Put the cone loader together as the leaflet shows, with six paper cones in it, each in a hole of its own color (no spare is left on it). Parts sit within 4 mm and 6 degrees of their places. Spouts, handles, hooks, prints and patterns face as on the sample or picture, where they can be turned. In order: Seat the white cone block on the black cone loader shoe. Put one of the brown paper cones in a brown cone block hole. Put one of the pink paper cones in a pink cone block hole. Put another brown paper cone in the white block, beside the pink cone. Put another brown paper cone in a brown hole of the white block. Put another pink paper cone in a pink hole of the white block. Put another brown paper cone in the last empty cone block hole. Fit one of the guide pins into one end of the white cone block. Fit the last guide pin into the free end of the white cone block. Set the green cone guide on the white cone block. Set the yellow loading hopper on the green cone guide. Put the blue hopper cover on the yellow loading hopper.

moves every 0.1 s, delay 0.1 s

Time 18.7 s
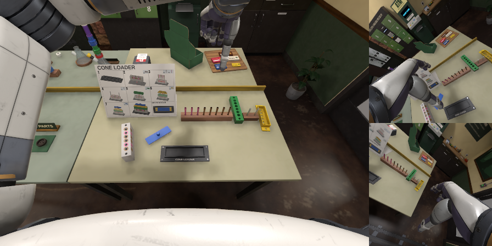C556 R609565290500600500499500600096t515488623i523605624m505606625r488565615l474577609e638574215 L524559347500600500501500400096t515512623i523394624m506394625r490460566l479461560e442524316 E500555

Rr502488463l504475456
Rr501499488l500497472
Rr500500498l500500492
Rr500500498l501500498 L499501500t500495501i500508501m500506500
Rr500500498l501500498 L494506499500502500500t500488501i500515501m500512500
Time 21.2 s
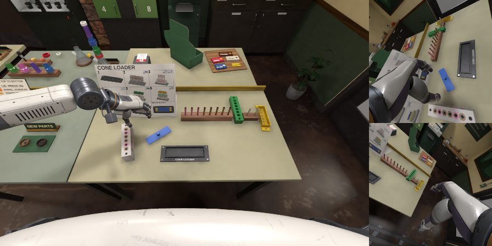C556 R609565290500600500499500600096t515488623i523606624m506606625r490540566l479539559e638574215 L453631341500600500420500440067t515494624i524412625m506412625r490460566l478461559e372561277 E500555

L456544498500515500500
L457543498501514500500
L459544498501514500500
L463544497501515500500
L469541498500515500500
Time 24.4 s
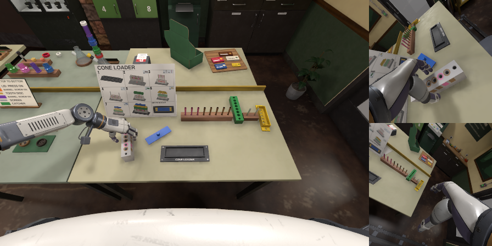C556 R609565290500600500499500600096t515488623i523606624m506606625r490540566l479539559e638574215 L431664337500600500403500477067t515494624i524413625m506413626r490460566l478461559e373575273 E500555

L500501500
hold
hold
Lt500495500i500506500m500505500
hold
Li500506500m500505500
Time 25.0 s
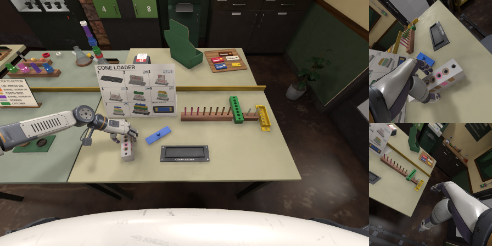C556 R609565290500600500499500600096t515488623i523606624m506606625r490540566l479539559e638574215 L431665338500600500403500477059t515491625i524417625m506416626r490460566l478461559e374576274 E500555

Lt500496500i500505500m500505500
Lt500496500i500505500m500505500
Lt500496500i500505500m500505500
Lt500496500i500505500m500506500
Lt500496500i500505500m500506500
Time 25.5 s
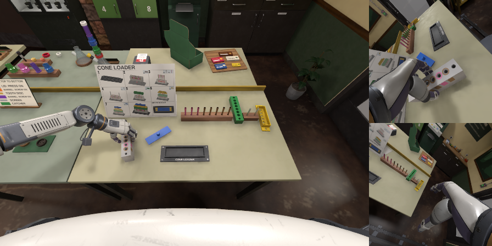C556 R609565290500600500499500600096t515488623i523606624m506606625r490540566l479539559e638574215 L431665338500600500403500477047t515486624i524424625m506423626r490460566l478461559e374576274 E500555

Lt500496500i500505500m500506500
Lt500496500i500499500m500501500
Lt500499500i500498500
Lt501488498i499506499m500507498r500500498
Lt502475494i499514497m500514495r500500497l501500498
Lt503466489i498518496m499518493r500500497
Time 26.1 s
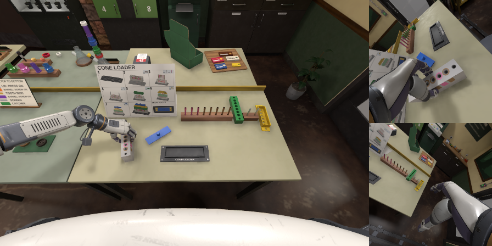C556 R609565290500600500499500600096t515488623i523606624m506606625r490540566l479539559e638574215 L431665338500600500403500477037t516480624i524428625m507428625r490460565l479461559e374576274 E500555

L500496500500499500500i498516496r500500497l501499497e498495499
L500490500501498500500t503466489i498517496m499518494r500500497e496491498
L502484500501494500500r500500497l501500498
L506481500500488500500t502467489r500500497l500500498
L511481498500483500500
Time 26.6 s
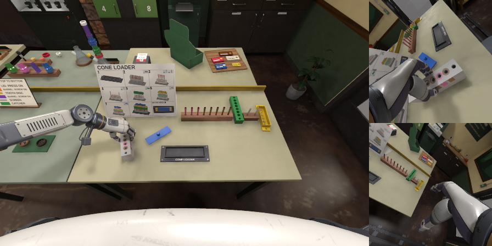C556 R609564290500600500499500600096t515488623i523606624m506606625r490540566l479539559e638574214 L432661337500600500405500470036t515480624i523429625m506429626r490460560l479460555e372572272 E500555

L519482497500481500500r500499497l500500498
L527485495500481500500
L534489494500481500500r500499498l500499498
L540491494500481499500e505507506
L545493493500481499500e508524503
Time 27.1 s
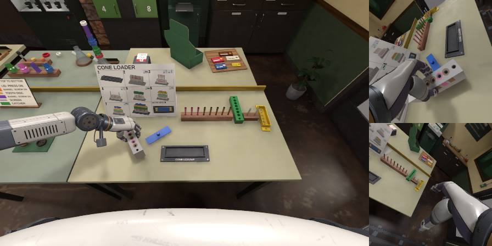C556 R609564290500600500499500600096t515488623i523606624m506606625r490540566l479539559e638574215 L444655335499600500418500442036t515480624i523429625m506429626r490459557l478459552e372569273 E500555

L547495493500480499500r499499499l500499499e512532505
L545497493500480500500e516532509
L544497494501479500500e520532512
L543498494500479500500r500498499e523533514
L543498494500479500500e528535516
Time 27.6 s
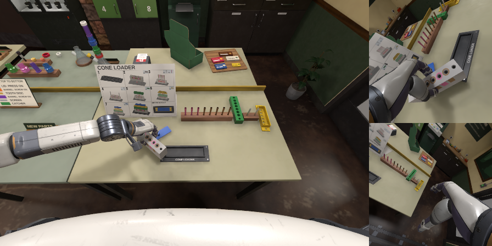C556 R609565290500600500499500600096t515488623i523606624m506606625r490540566l479539559e638574214 L463655333500600500438500421036t515480624i523429625m506429626r490458556l478458551e377581276 E500555

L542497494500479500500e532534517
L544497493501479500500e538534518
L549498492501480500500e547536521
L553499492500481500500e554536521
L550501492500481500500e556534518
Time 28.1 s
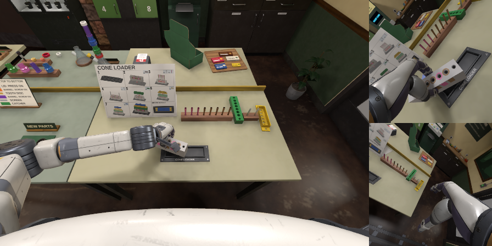C556 R609564290500600500499500600096t515488623i523606624m506606625r490540566l479539559e638574215 L488654329500600500470500404036t515480624i523429625m506429626r490457556l478458551e399601286 E500555

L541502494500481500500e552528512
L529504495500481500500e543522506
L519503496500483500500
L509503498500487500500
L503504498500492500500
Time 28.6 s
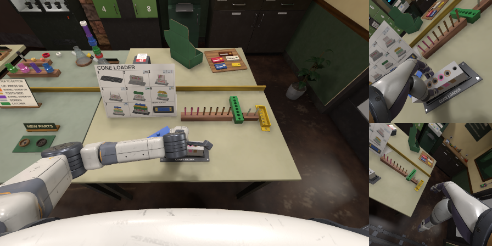C556 R609565290500600500499500600096t515488623i523606624m506606625r490540566l479539559e638574215 L501656328501600500499500400026t515474623i523434625m506432625r490457556l478458551e417611290 E500555

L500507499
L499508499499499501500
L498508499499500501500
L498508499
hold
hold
